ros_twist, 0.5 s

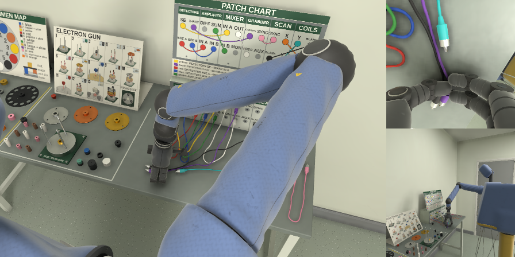R 596 -2 857, -8 16 -98, -96 -26 3, 0, tips 0 -10 158, 15 5 160, -15 9 159. Base. Camera 24 -310 1843, 63 19 -75, 29 -96 0

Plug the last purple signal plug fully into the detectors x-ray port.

twist: {linear: {x: 0.061, y: 0.034, z: 0.060}, angular: {x: 0.00, y: -0.02, z: -0.06}}
gripper: {position: 0.000}
thumb: {thumb_x: 0.000, thumb_y: 0.000, thumb_z: 0.000}
index: {index_x: 0.000, index_y: 0.000, index_z: 0.000}
middle: {middle_x: 0.000, middle_y: 0.000, middle_z: 0.000}
cmd_vel: {linear: {x: 0.000, y: 0.000}, angular: {z: 0.000}}
